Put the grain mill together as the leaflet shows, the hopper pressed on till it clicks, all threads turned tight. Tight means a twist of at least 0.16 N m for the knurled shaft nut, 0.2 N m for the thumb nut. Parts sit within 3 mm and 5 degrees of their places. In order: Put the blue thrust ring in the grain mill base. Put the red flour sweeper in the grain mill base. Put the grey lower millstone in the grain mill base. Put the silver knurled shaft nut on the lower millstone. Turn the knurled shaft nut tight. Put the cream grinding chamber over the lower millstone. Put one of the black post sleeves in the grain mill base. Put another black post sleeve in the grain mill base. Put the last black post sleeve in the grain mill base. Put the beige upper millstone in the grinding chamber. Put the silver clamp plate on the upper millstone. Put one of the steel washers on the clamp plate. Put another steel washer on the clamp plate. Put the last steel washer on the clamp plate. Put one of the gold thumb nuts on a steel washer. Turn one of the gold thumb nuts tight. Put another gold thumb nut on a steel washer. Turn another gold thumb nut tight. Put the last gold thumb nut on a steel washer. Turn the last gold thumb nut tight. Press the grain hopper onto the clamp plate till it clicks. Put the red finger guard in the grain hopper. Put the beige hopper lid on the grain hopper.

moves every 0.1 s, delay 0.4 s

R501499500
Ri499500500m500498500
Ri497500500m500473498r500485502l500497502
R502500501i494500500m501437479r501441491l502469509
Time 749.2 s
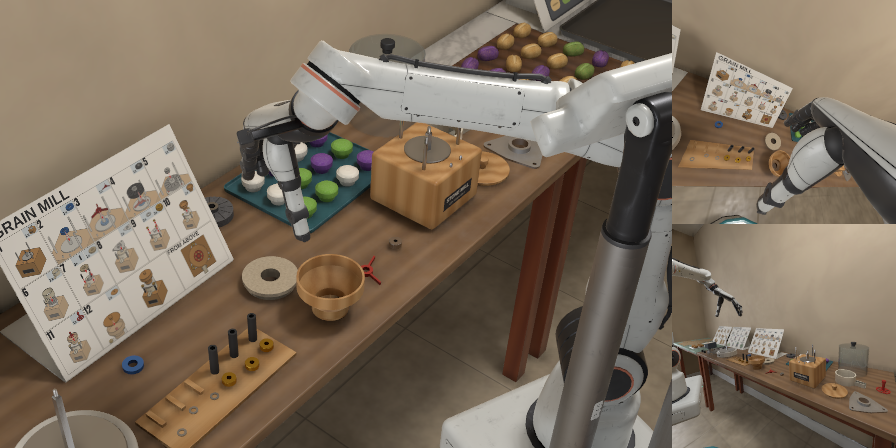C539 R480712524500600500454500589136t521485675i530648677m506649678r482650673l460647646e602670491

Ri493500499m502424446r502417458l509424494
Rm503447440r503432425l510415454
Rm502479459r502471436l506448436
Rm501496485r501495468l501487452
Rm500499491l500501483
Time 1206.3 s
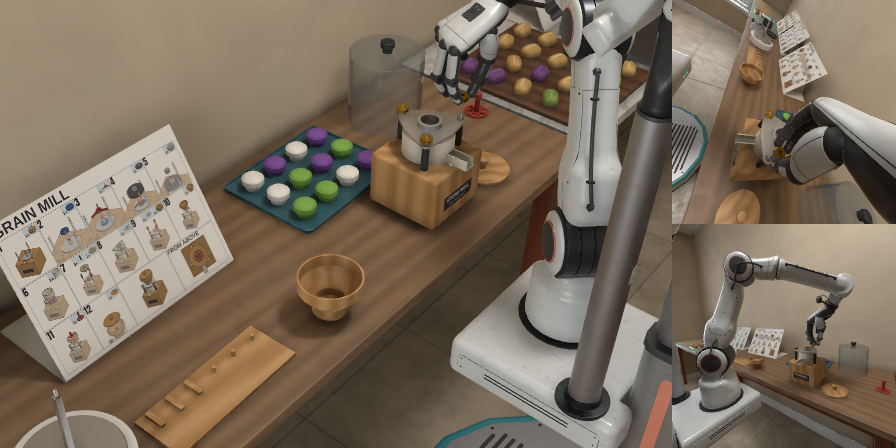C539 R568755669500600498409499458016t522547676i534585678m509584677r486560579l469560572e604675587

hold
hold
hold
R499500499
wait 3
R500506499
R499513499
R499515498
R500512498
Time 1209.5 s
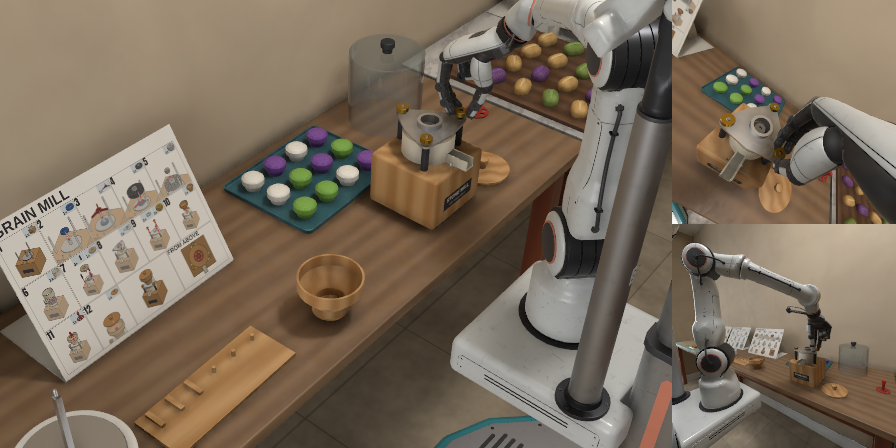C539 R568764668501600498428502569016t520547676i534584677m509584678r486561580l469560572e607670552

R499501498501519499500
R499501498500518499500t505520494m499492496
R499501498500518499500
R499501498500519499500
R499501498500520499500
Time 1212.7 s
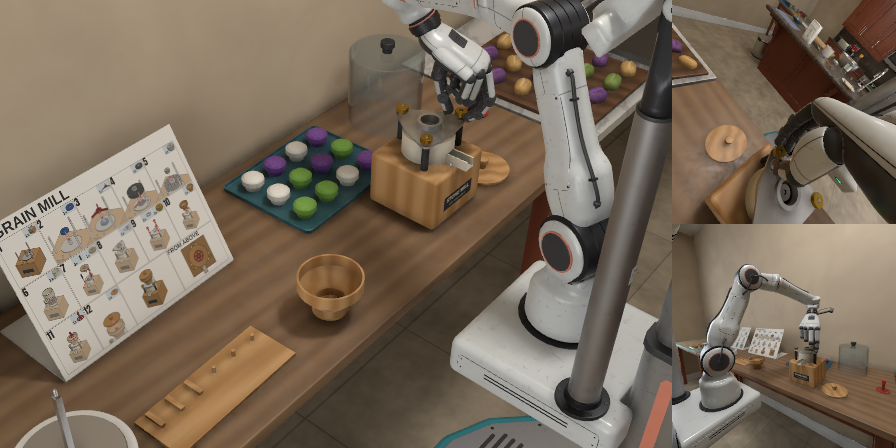C539 R567764668501600499594499466024t522544676i534590678m509589678r486561580l469560572e586679589

R500498498501446501500t500499500r500498509l500499505
R501498498502447501500l500500504
R501498498502449501500t500501501i500497500m500498500r500499507l501498506
R501498498502456502500t500504500i500494499m500495500l501498505
R501498499502466502500i500494500
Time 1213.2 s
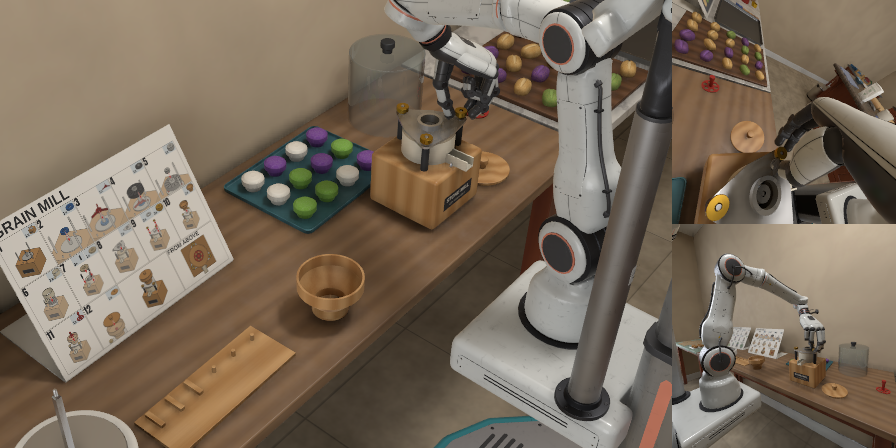C539 R567765668500600497592501540025t522544676i534590678m509590678r486559585l469558577e596672571

R501499499502490501500t500505500i500495500m501500500
R501499499501515500500t499500500i500499500m500499500
R500500500500534500500t500507498i499496498m500496498r500500498l501500499
R500500501500546499500t502514495i498492496m499491496r500500496l501501496
R499500501500551499500t503520493i497489496m499489495r500500496
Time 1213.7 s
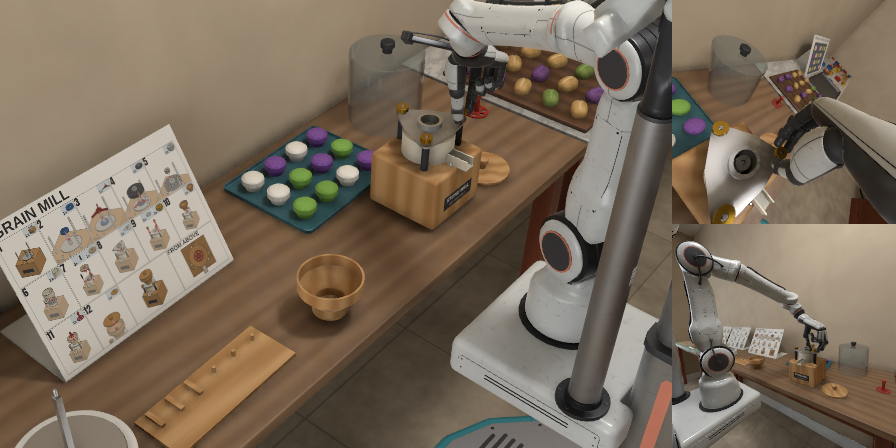C539 R567765668501600497529502596019t522546677i534586678m509586678r486557594l470555585e610670550

R499500501500553498500r500500496l501501496
R500499501499554498500t503519494m500491497r500500496l501501496
R500499502498553499500m500492497r500500496
R500499502498548499500r500501496l500501497
R501500501499542499500t503516495i499491497m500493497
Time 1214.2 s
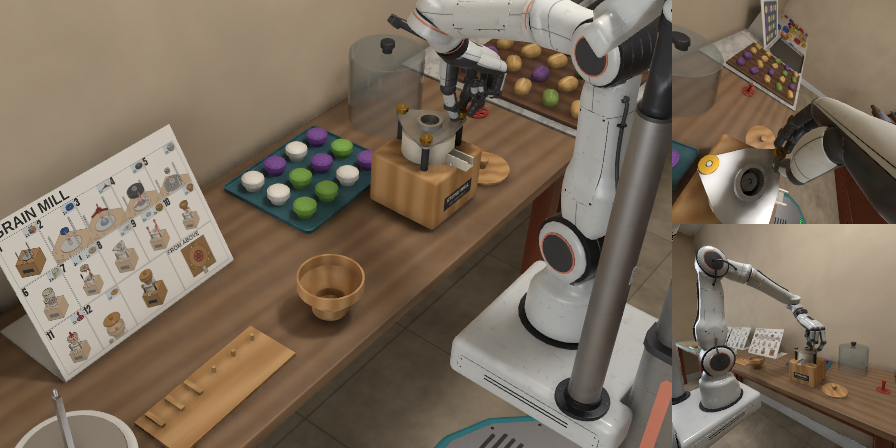C539 R567765668500600500585501552015t521548676i534585678m508584677r486557590l470556581e598671568

R501499501499526500500t501507498i499496499m500497499r499500500l500500499
Rt500499500i500501500m500501500r500499502l500499502
R501499500499490501500
R501499500500475501500t501498500i500502500m500501500l501500501
R501499499500462500500t501498500i500502500m500501500
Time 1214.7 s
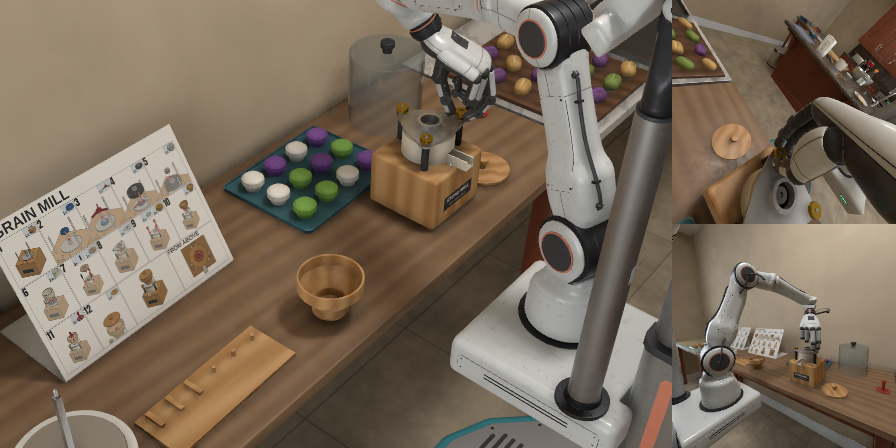C539 R567765668501600499595499468016t521548676i534585678m508584678r486558584l470558576e586679589

R501499498500452500500t500498500m500502500
R501499498501448501500m500501499
R501498497501446502500
R501498498501447502500i500501500m500502500r500500502l500499502
R501498498501449501500t500500501i500499500m501500501r499500507l500498507
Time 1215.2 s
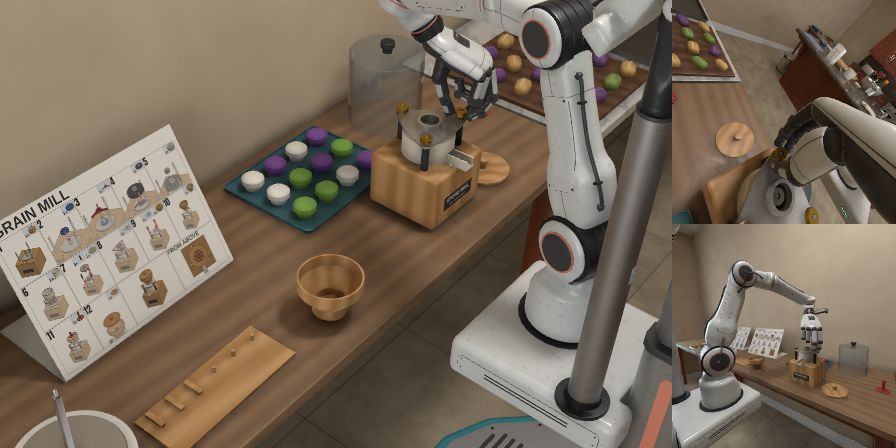C539 R567765668501600497600499508022t521545676i534588678m508587678r487557586l470557578e592674577

R501498498502454501500t500503501i500495500m501496501
R501498499502463502500t500504500
R501499499502485502500t500506500i500497500m500499500r500501501
R501499499501510501500t500502499m500498499
R500499500501531500500t501510497i499494498m499494497r500501498l500501498
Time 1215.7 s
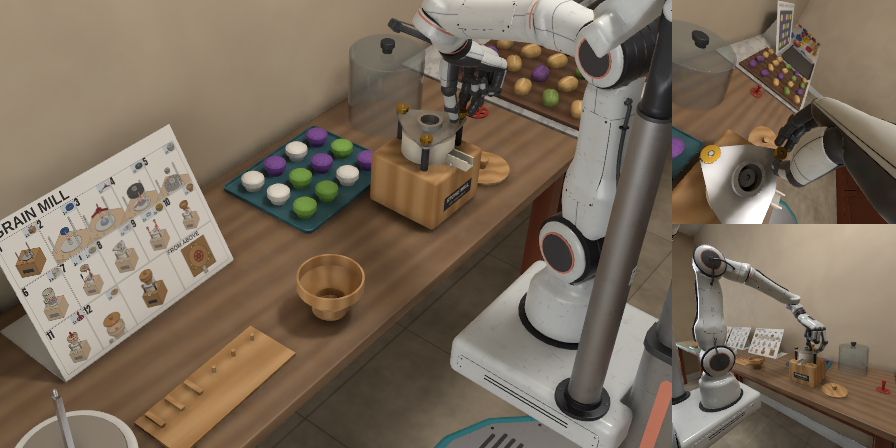C539 R567765668501600497557502582024t521544676i534589678m509589678r486556589l470556581e606670557

R500500501500544499500t502516495i498490497m499489496r500500496l501501496
R499500501500551499500t503521493i497488496m499488495r500500496
R499500501499553499500m500490496r500500496l501501496
R500499501499555498500t503521493i498489496r500500496l501501496
R500499502499554498500r500501496
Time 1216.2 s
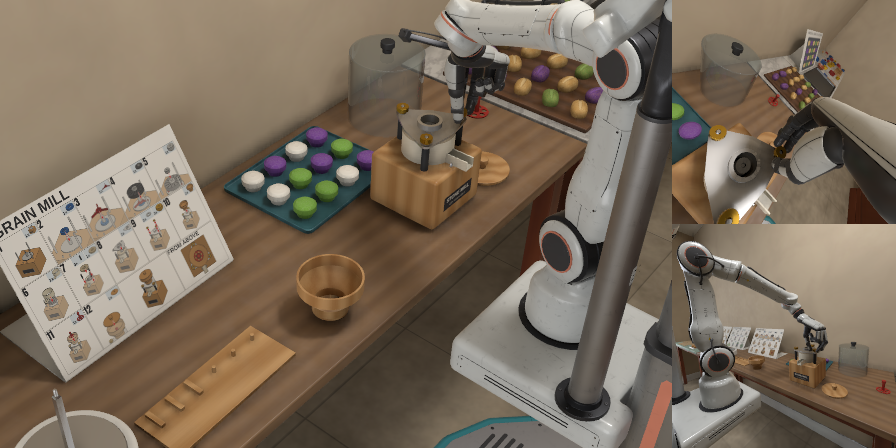C539 R568765668500600498547501588018t521547677i534586679m509586678r486557593l470555584e608670553

R500500502499550499500r500501496l500501497
R501499502499544500500t503520494
R501499501498530500500t502509497i499495498m500496498r500500499l500500499
Rt501500500i499500500m500499500r500499502l501499502
R501499500499493500500t500499500i500501500m500501500
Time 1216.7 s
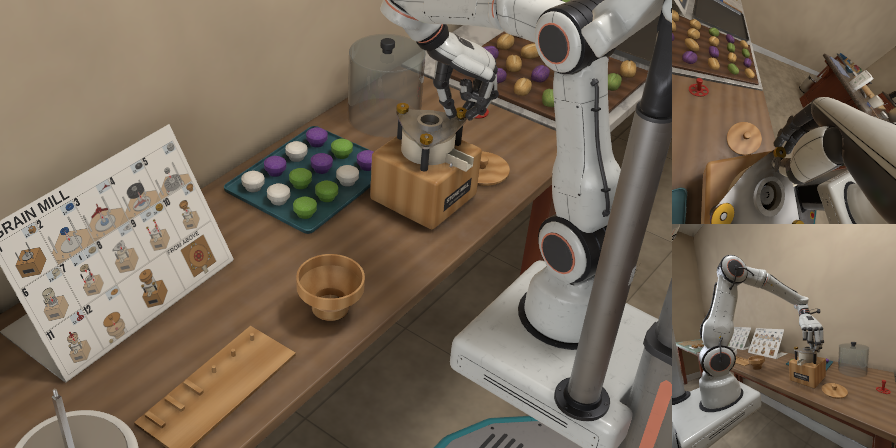C539 R567765668501600500600499500015t520548676i534585678m509584678r486558586l470557577e589676582

R501499500500478501500t501498500i500502500m500501500
R501499499500465501500t501498500i500502500m500502500
R501499498500454501500t500497500i500503500m500502499
R501499498501447501500t500497500m500503499
R501498498501446501500
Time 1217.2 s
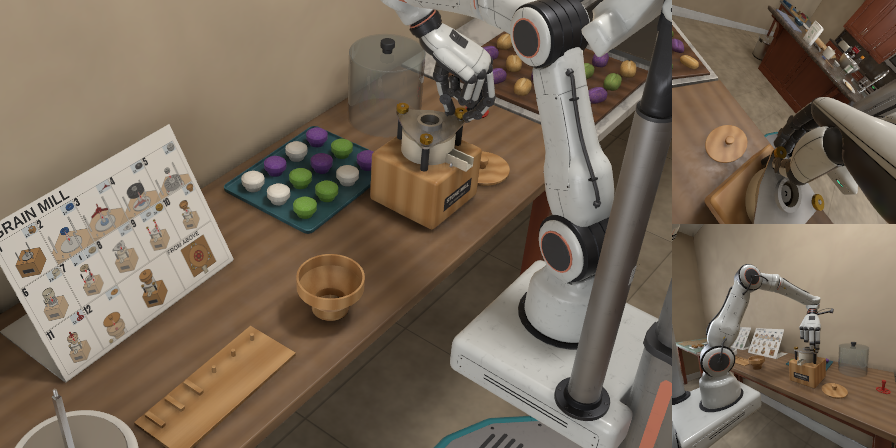C539 R567765668501600498595499470018t520546676i534586678m509586678r486557586l470557578e586678588

R501498498501448501500t501500500i500501500r500500503l500500502
R501498498501449502500
R501498498502454502500t501505501i499494500m500496501r499500507l500499506
R502498498502461502500t500505500i499494500
R501499499502481501500t500505500i500494500m500495500
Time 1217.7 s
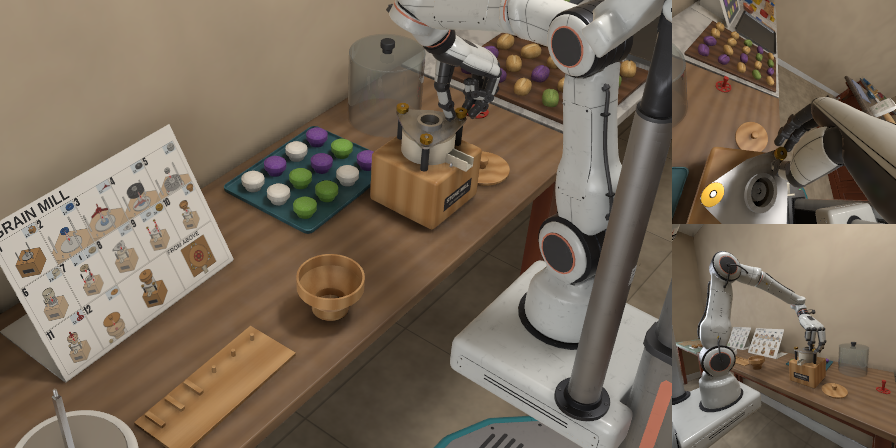C539 R567765668501600497580501561026t520542676i534589678m509590677r486557586l470557578e602670562

R501499500502506501500t500502499i500498499m500499499
R500499500501527500500t501509497i499494498m500496498r500501498l501500499
R500499500500542500500t502517495i498491497m500493497r500500496l501500496
R499500501500550499500t503522493i497488496m499490496r500500496
R500499502499553499500r500500496l501501496
